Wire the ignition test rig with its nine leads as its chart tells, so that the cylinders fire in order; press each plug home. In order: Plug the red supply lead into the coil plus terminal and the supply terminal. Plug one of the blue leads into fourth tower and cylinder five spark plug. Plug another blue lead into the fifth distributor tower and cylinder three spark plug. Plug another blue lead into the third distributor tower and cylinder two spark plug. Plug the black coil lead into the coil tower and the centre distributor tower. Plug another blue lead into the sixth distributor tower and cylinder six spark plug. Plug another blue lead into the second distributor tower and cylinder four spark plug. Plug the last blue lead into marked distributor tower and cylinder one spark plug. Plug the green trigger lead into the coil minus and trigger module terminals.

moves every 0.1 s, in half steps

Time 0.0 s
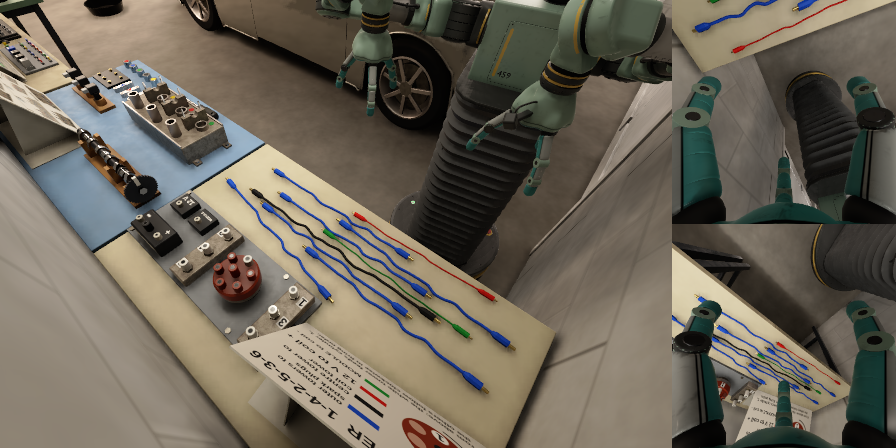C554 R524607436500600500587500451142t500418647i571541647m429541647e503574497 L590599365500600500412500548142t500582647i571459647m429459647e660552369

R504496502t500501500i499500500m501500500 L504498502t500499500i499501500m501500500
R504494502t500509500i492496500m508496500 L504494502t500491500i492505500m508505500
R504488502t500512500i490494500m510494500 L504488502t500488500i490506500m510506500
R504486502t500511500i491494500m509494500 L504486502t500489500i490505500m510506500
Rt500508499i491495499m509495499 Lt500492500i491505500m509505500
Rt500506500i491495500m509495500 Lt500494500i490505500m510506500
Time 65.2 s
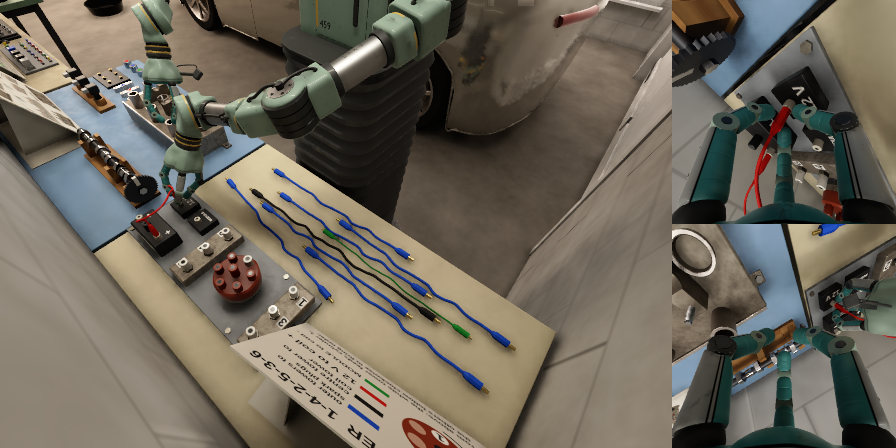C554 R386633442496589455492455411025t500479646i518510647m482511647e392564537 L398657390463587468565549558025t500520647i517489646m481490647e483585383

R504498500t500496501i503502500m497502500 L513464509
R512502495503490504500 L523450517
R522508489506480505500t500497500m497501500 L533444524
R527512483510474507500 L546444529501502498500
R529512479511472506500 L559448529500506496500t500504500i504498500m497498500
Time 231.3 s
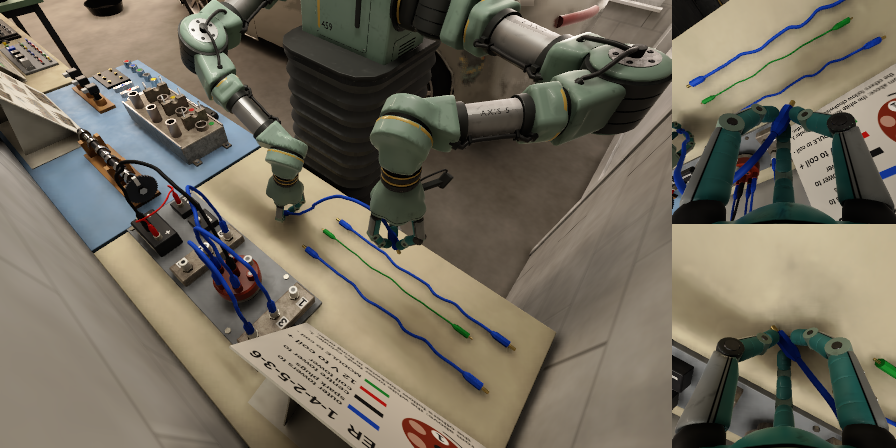C554 R468668386485598513573520434018t500485647i514509647m484509647e434574422 L531620330509599492579489439011t500515645i513493646m491494646e595552346

Rt500501500i499499500m501500500
Rt500510497i490495495m510495495
Rt500519491i479489486m520488487
Rt500525485i471484477m529483478
Rt500523486
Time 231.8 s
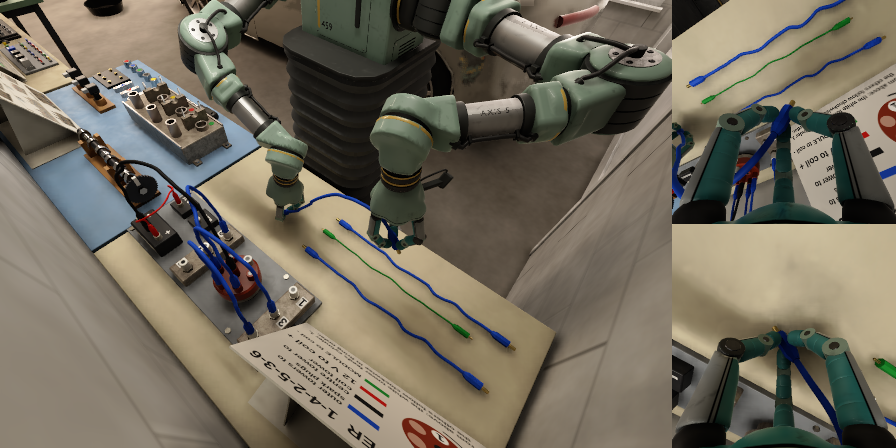C554 R468668386485598514573520434011t500488645i512506645m486508646e434574422 L531620330509599492579489439011t500515645i513493646m491494646e595552346

Rt500521487i473485479
Ri473486480 Lt501489495i476512483
hold
Rm528484479
hold
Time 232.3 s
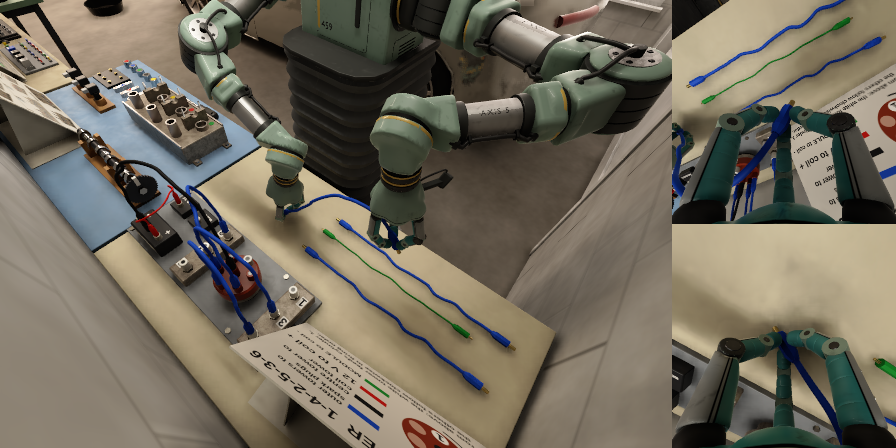C554 R468668386485598514573520434011t500488645i512506645m486508646e434574422 L531620330509599492579489439011t500516645i513493645m491495646e594552346

hold
R492478503494510499500 L486500509500492504500
R480450503486522497500i473487480 L471504516500482509500
R470430505477532497500t500517490i476490485m524487484 L457506522500472513500
R468428506473536495500t500514492i480493488m520489487 L448506527501468516500
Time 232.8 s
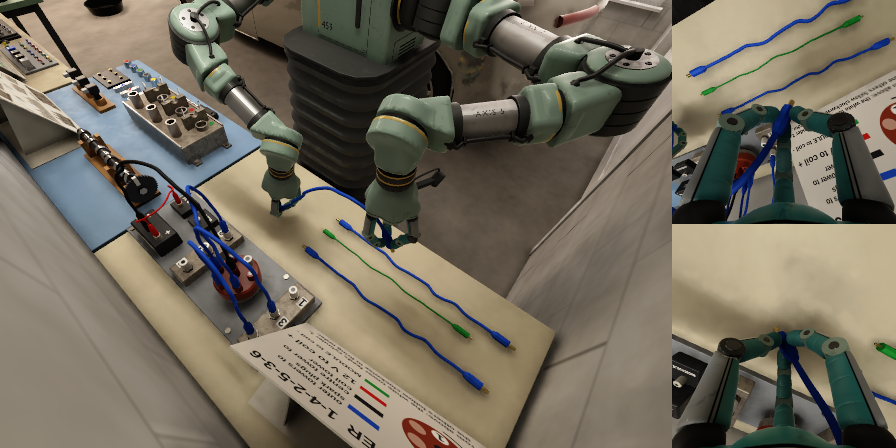C554 R466662386487599509566515426011t500488645i512505645m487508645e429568424 L527621332505600493584492446011t500516646i513493645m491495646e593552345

R468440506473538495500 L447506529500466518500
R468454506474538493500 L447506529500468518500
R470462505474538493500i479493488 L448508527500468518500
R470468505475536496500 L448508527501468516500
R470468505475536496500 L448508527501466516500
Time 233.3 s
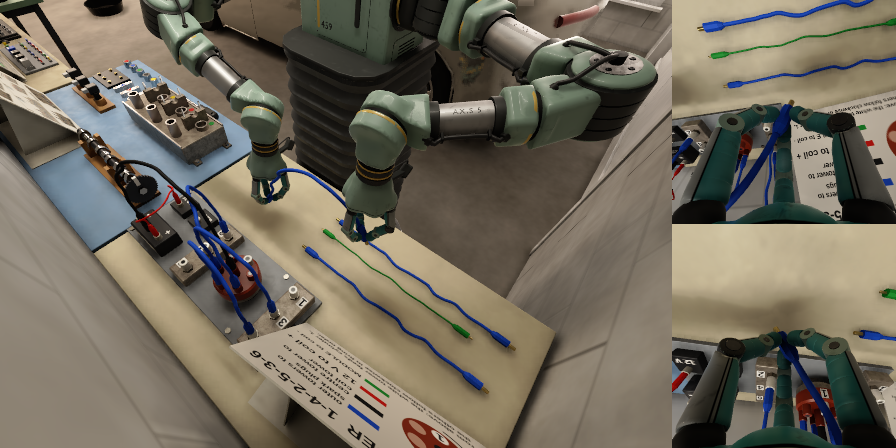C554 R460652386491599492544497410011t500488645i512506645m487508646e418559431 L516623337495600493594503467011t500516646i513493645m491495646e588553343

R470470505475536496500 L448508527500466518500
R470470505473536495500 L448508527500468518500
R470470505473536495500 L447508529501468519500
R470470505475536496500i479494488 L447508529501468519500
R470470505475536496500 L447508529500468518500
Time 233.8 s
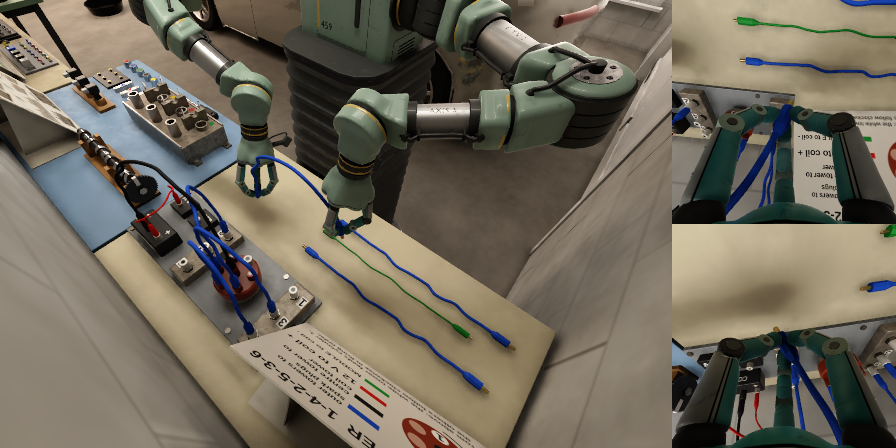C554 R453646386490597476519478404011t500488645i512506645m487508646e410556438 L504626342484598491598515491011t500516646i513493645m491495646e582554341

R470470505475536496500 L448508529501468516500
R470470505473536495500 L447508529501468516500e461504489
R470470505473536495500 L448508527501468516500
R470472505473536495500 L447508529500468518500
R470472505475536496500 L448508529500468518500
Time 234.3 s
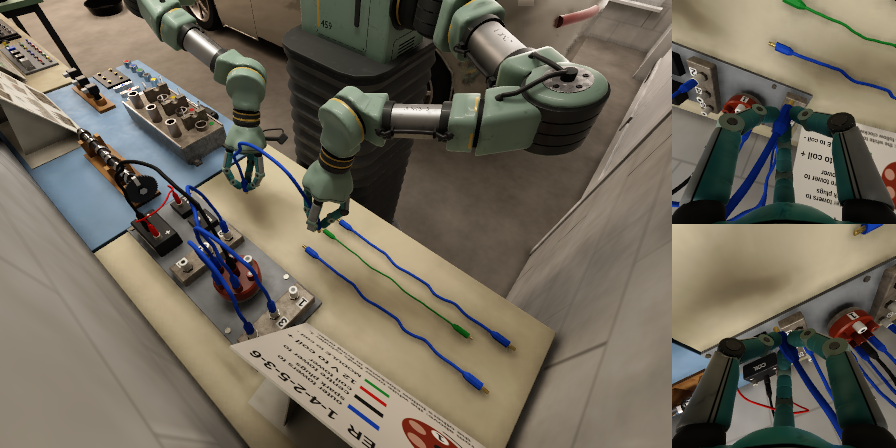C554 R447640386485591462492460408011t500488645i512506645m486508646e404555445 L493628347476596487595526514011t500516646i513493645m491495646e574556339

R470472505475536496500 L448510529500468518500
R469472499475534496500t500515492i479495489m521489487 L448510527500466518500
R465476493478532495500 L447508529500466518500t501488494m521505487
R456482477481526497500 L447508529500468518500
R445488458486520497500i478493488m522488486 L447508529501468516500
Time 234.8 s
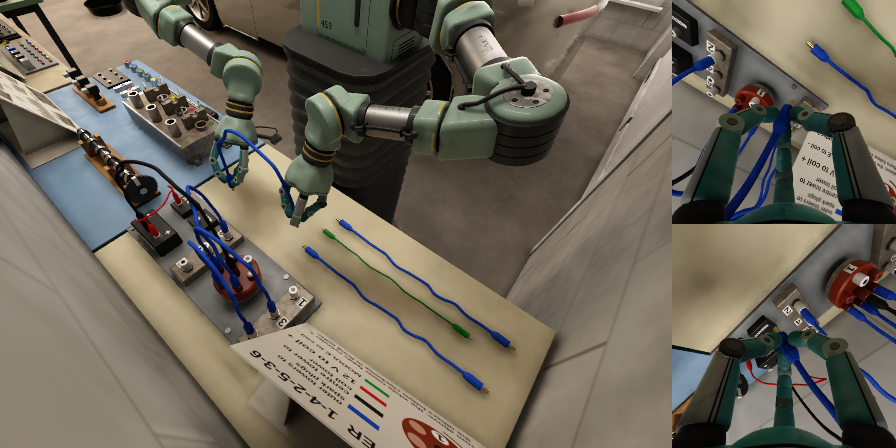C554 R439635384477585452470447421011t500489645i512507646m486509646e400557450 L481631352468592480585538536011t500516646i513493645m491495646e563559338

R435494439491512500500t500515491i477493487m523488485 L447508529501468516500
R425498424496508500500i477492486m523487485 L447508529501468516500
R421502414t500516491i476492486m524487484 L459506522500474513500
R420506406t500517490i474491484m526486482e512510481
R429510407t500520488i471489481m528484479e522516471 L492498507500494504500e488502501
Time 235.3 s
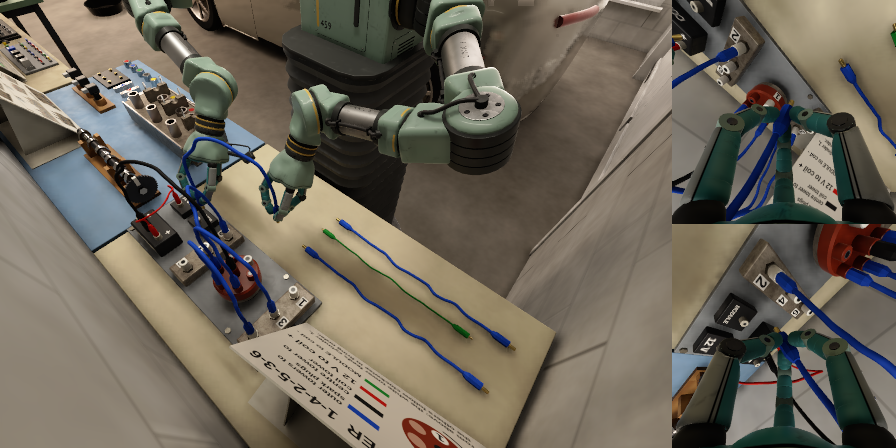C554 R424636368475583450465444425011t500489645i512507646m487509646e401559449 L471632356463589473572545552011t500516646i513493645m491495646e552564338

R443514407t500520487i471489480m529484478e530524459
R462516408t500520487i473484479m528483479e540526453
R480526413e550540443
R493530422e555544443
R504532432e556542448
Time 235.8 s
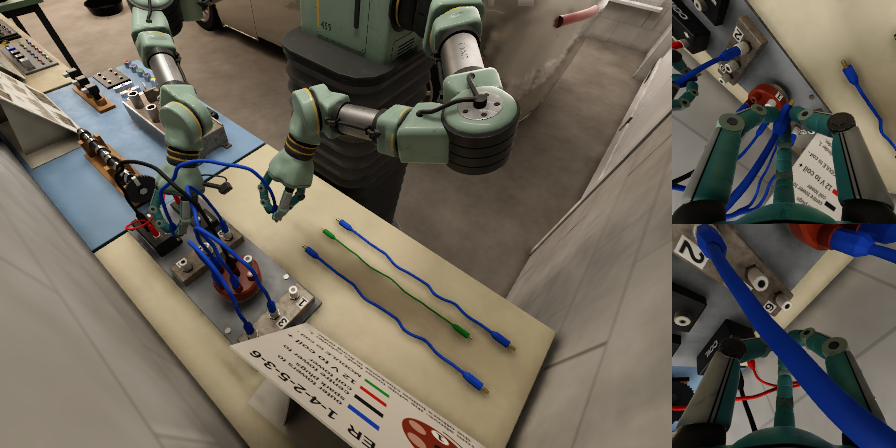C554 R415641349475583450465444425010t500490645i512505645m487509645e409564440 L471632356463589473572546553011t500516646i513493645m491495646e552563338

R507532447e551540459
R507528461e544534467
R506520476t500517490i476489484m522485484e533526476
Rt500514493i479491488m519487488
Rt500514492
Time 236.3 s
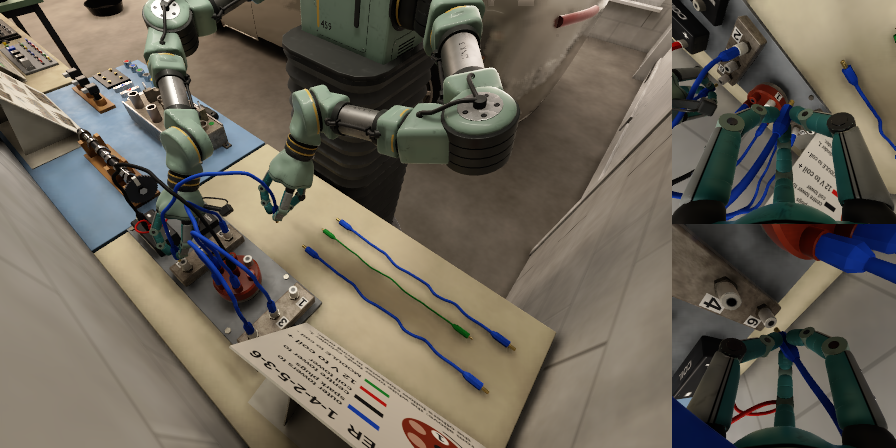C554 R416646340475583450465444425010t500489645i513505645m488509645e416570433 L471633356463589473572546553011t500516646i513493645m491495646e552563338

hold
Ri479491487
hold
L501498503
R502498505499504497500
R502500505500512491500
R502500505500518487500
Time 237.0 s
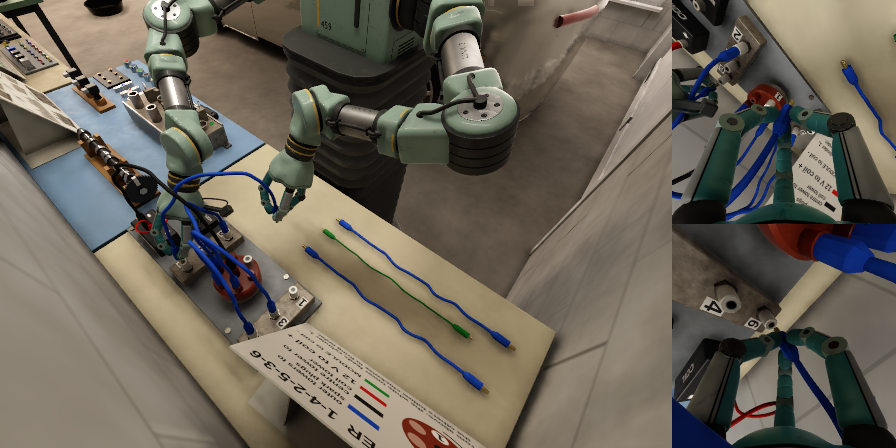C554 R416647340476584451461445426011t500489646i513505645m487509646e416570433 L471633356463589473572546553011t500516646i513493645m491495646e552563338

R500498504502522483500
R503500504503520486500t500517490i476489485m522485485
R503502504t500519488i474488482m525484482
R503508504t500522486i471486479m527483479
R500508504
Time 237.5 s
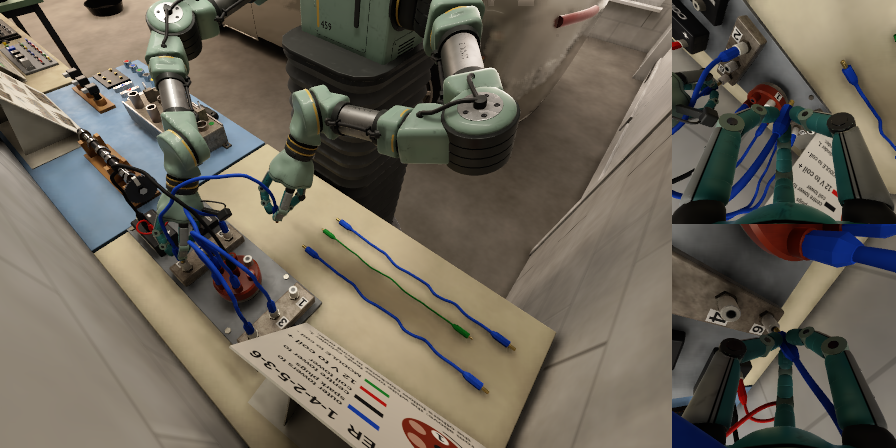C554 R417648340477586454450449430010t500489645i513504645m488509645e418571432 L471633356463589473572546553011t500516646i512493645m491495646e552563338

R500510504t500519488i474488482m524484482 Lt501489494i476512483m522504487
R500512504t500515492i479492488m518487488
R500510504i479492487
R500510504t500517490i476490484m521485485
Rt500519489i473488482m524483483
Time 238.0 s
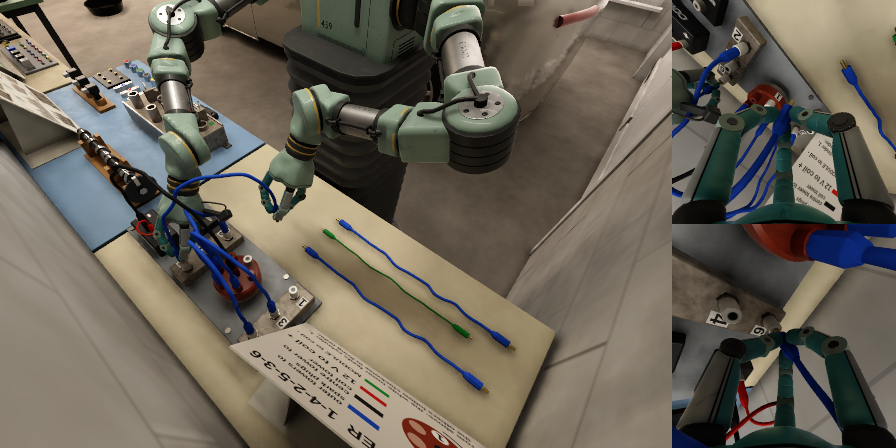C554 R417649340477586454450449430010t500490645i513504645m488510645e418572432 L471632357463589473572546552011t500516645i512493645m491495646e552563338

Rt500521487i471487480m526482480
hold
hold
Ri471487479
R498508504
R494506499
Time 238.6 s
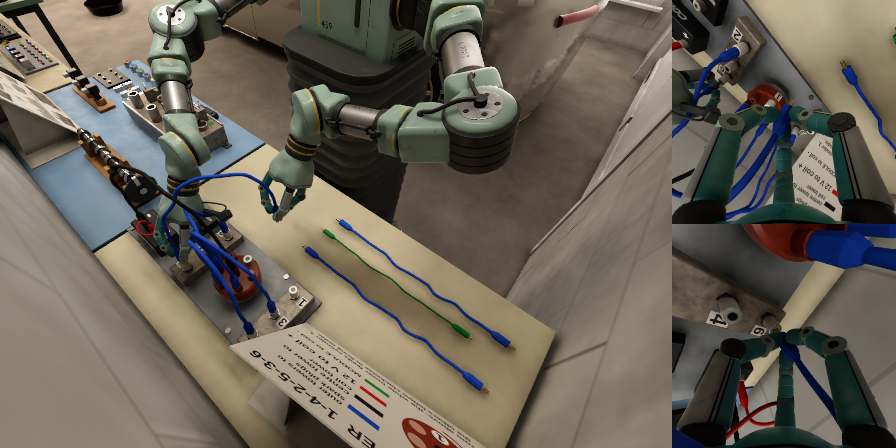C554 R417649340477586454450449430010t500490645i513504645m489510645e418573432 L471633356463589473572546553011t500516645i512493645m491495646e552563338

R495506497
R502506496500502500500
R506506501
R507506508
R502506513
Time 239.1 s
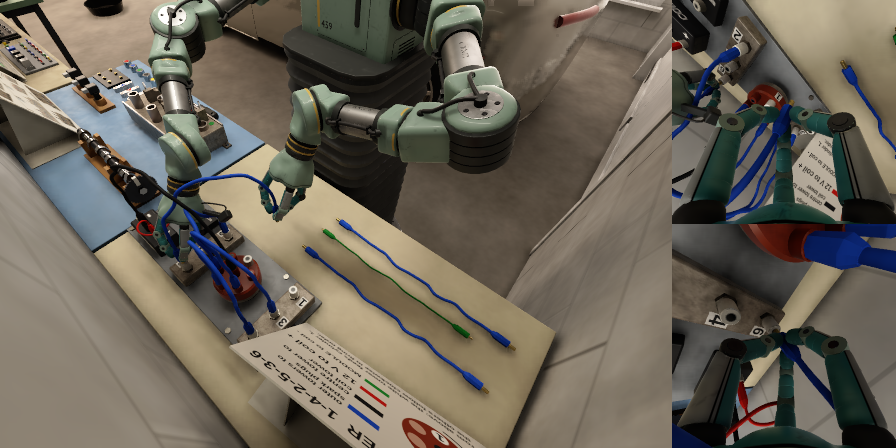C554 R417649340477586454449449430010t500490645i513503645m489511645e419573432 L471632356463589473572546552011t500516645i512493645m491495646e552563338

R496506512
R492506507
R492502498
R495500497
R500502500
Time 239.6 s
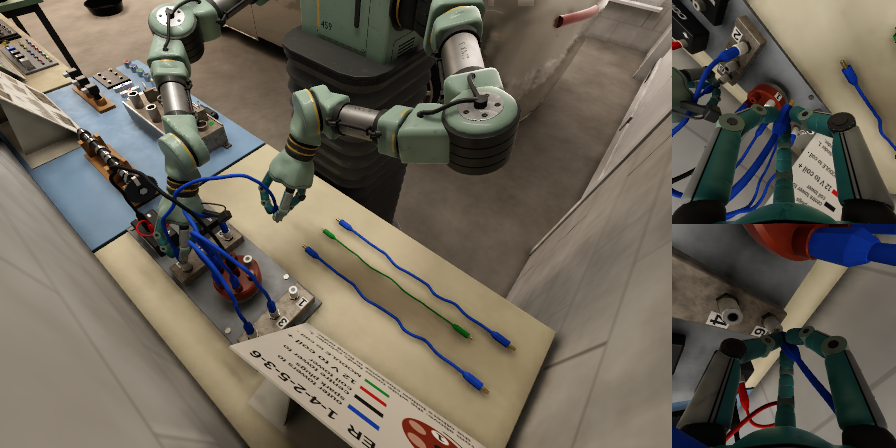C554 R417650340478586454449450430010t500490645i513503645m489510645e418573432 L471632356463589473572546553011t500516645i512493645m491495646e552563338

R501502503
hold
R501502503500500500500
hold
hold
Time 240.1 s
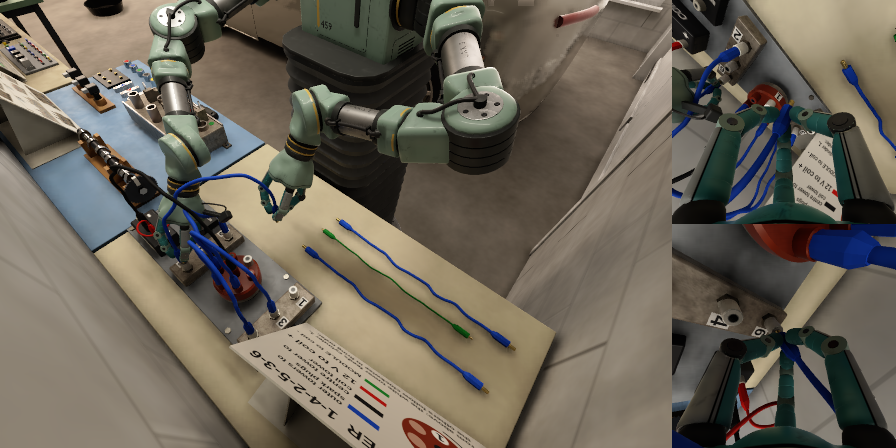C554 R417650340478586454449450430010t500490645i513503645m489511645e418573432 L471633356463589473572546553011t500516645i512493645m491495646e552563338

hold
R498506504
R498512504t500521486m526481479
R500518504
R500522504
R501522503
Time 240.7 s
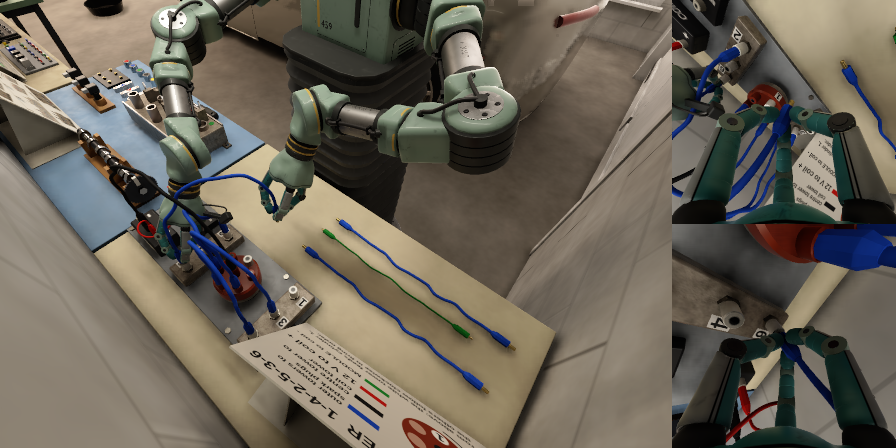C554 R417651340478586454449450430010t500491644i513503645m490512645e419574432 L471632356463589473572546552011t500516645i512493645m491495646e552563338

R500526504
R500532504
R500536504 Lt501489495i475512483m523504487
hold
hold
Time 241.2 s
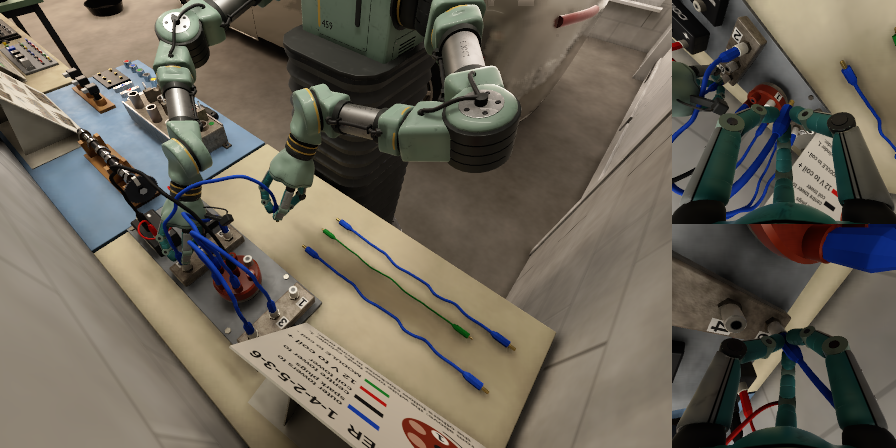C554 R417653340478586454449449431009t500492643i513504645m490513645e420576432 L471632357463589473572546552011t500516645i512493645m491494646e552563338

hold
hold
R503516504
R503508504
R503500504e505494494
R503492504
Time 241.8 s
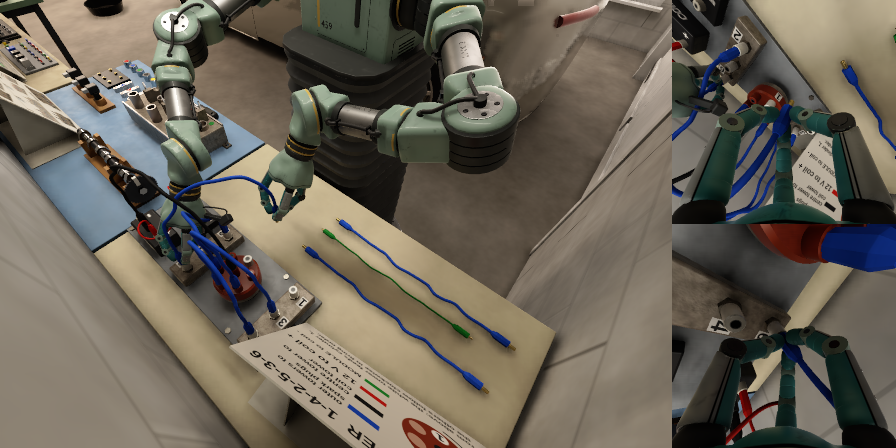C554 R417653340478586454449450430009t500492644i513504645m490512645e419576432 L471633356463589473572546553011t500516645i512493645m491494646e552564338

R503492504
hold
R503498504
R503504504t500519488m526481479
Rt500513492i477491486m520485486
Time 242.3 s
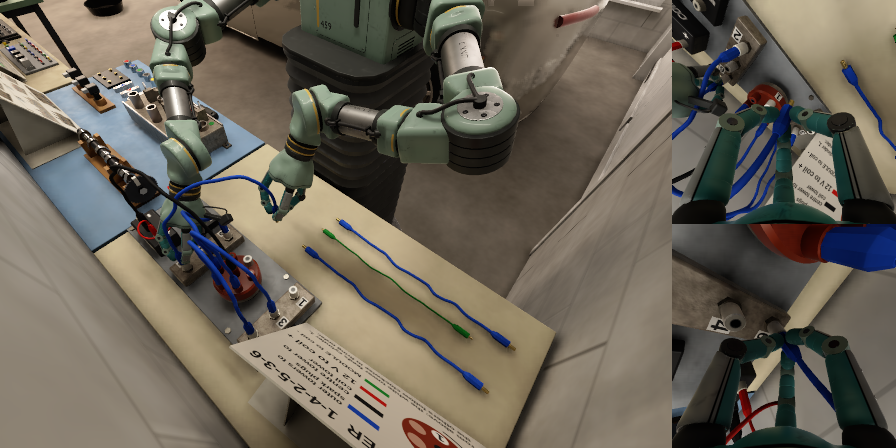C554 R417653340478586454449450430010t500491644i513503645m490512645e419574432 L471632356463589473572546552011t500516645i512493645m491494646e552563338

Rt500499499i492499497m506493496
Rt500489502i503506501m495499501
Rt500488503i505507502m493500501
Rt500489503i505508502m493499501
R500498504t500496501i503504501m495498500
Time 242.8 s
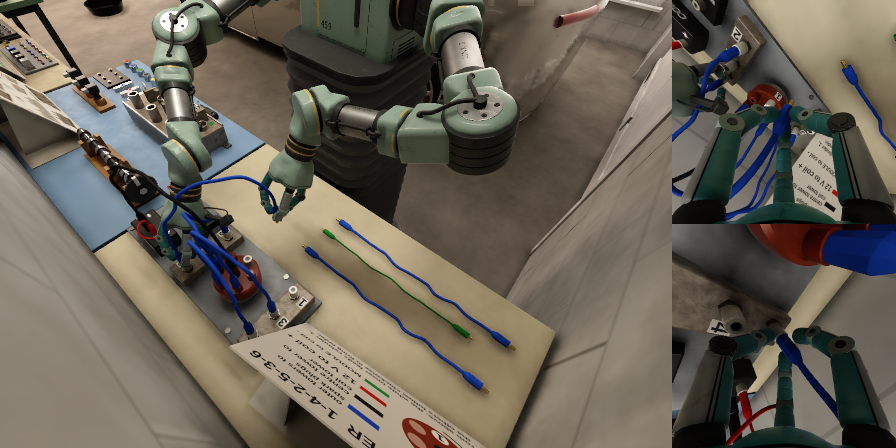C554 R417654340478586455449450430026t500478647i518511647m482511647e419575432 L471633356463589473572546553011t500516645i512493645m491494646e552563338

R502482510t500500499i501501500m498499500
R505466516t500501500m500499500
R508452529t500501500m501500500
R508446540
R506448562
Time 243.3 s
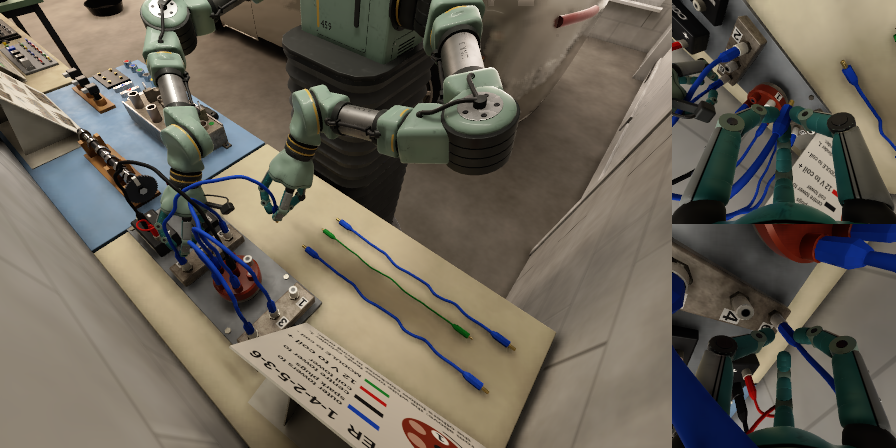C554 R418646345477586454449449430026t500479647i518511646m482511646e415570435 L471633356463589473572546552011t500516645i512493645m491494646e552563338

R503452581
R505458598
R512464610e442456562
R530472615
R546478614 L496496503500496500500
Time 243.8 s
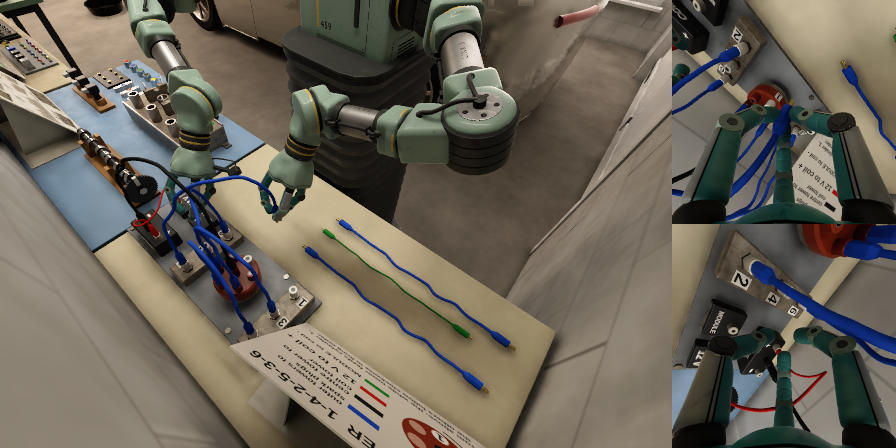C554 R421639365477586454449449430026t500479647i518511646m482511646e402560447 L471633356463589473572546553011t500516645i512493645m491494646e552563338

R561484609502498501500 L481494501499484502500
R564488601502494501500 L464492499499468502500
R555490592502488501500 L450490501498456504500
R540490584502480501500 L444488500498452504500
R519488576504472502500 L441488501498452504500
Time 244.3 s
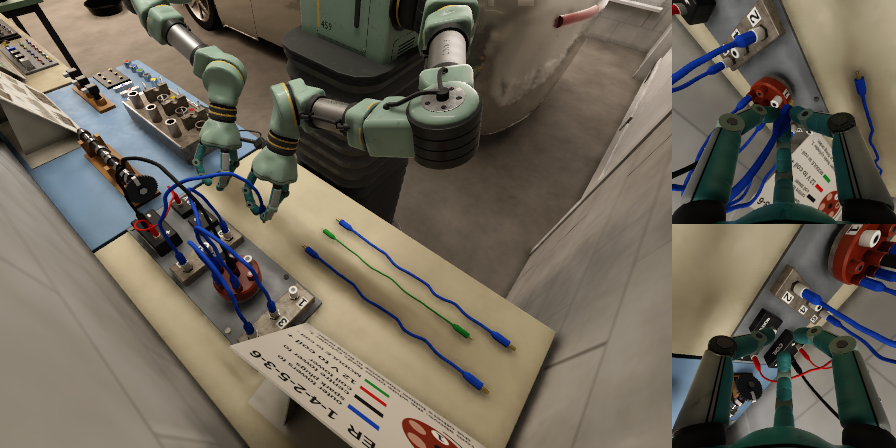C554 R432637385480586453455449426026t500479647i518511646m482511646e397558455 L463631355469588464556547568011t500516645i512493645m491494646e540562339

R505488568505464503500 L441490496498454504500
R493488562505458503500 L444496486500458504500
R487488559504456505500e466478573 L449504476500464504500
R482486556504454505500 L453514460499474502500
R482486556504454505500 L459522449499484502500
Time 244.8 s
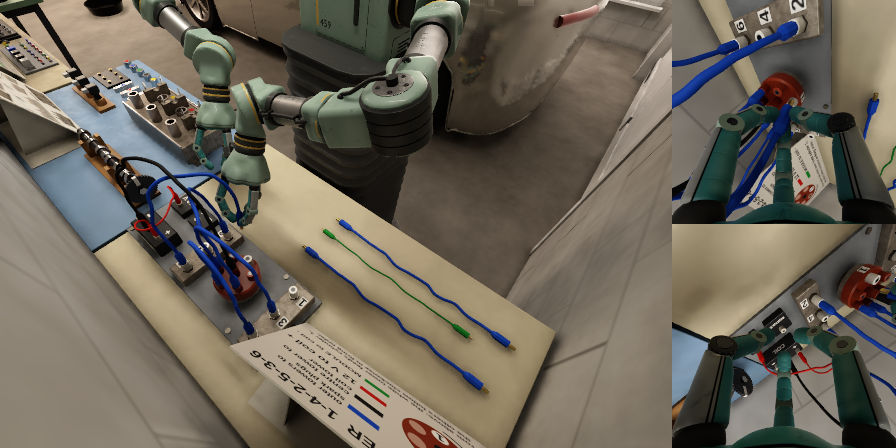C554 R430634397492587452481451415026t500479647i518511646m482511646e390554469 L452632350478587457534548580011t500516645i512493645m491494646e525561344

R480488555506454505500 L464530443
R481490553505456503500 L471532447t501488494i474512481m524505485
R488490536504468502500 L478530455t501490495i475512483m523504486
L485524465t501490495
R501496507 L491516477t501490495
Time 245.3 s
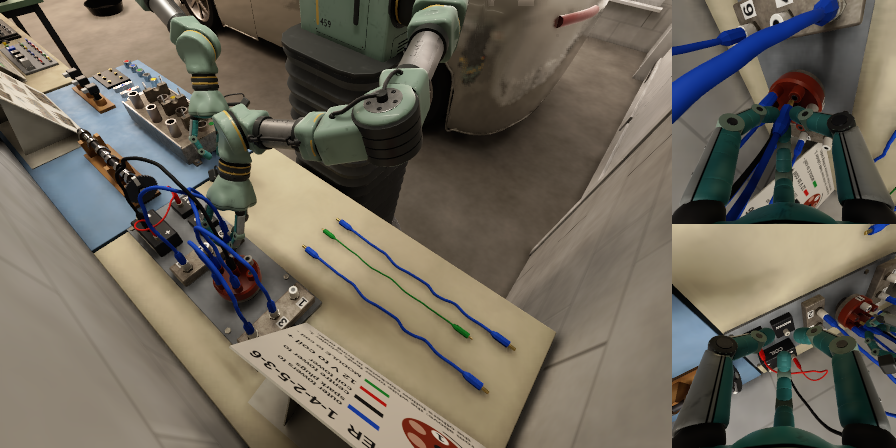C554 R427633405502588453503453412026t500479647i518511646m482511646e387550482 L446639340479587456533548581011t500516645i512493645m491494646e523567345

hold
hold
hold
hold
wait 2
R504498500
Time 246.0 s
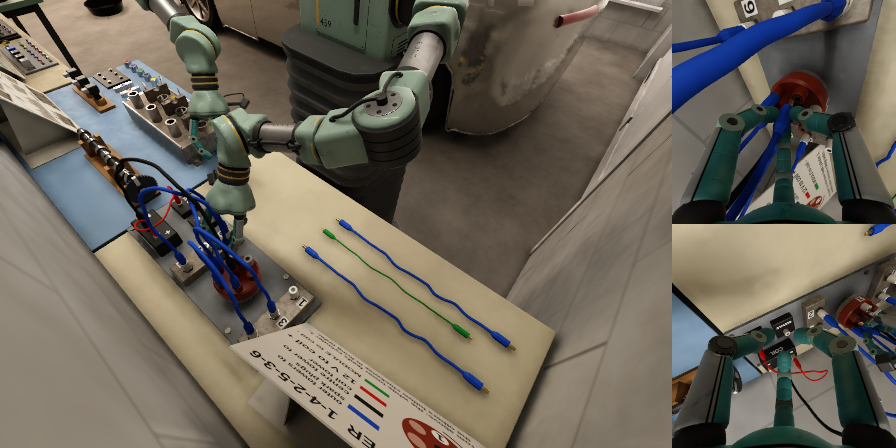C554 R427633406502588453503453412026t500479647i518511646m482511646e387549482 L446640339479587456533549581011t500516645i512493645m491494646e523568345

hold
L504496500
hold
L504496502
hold
hold
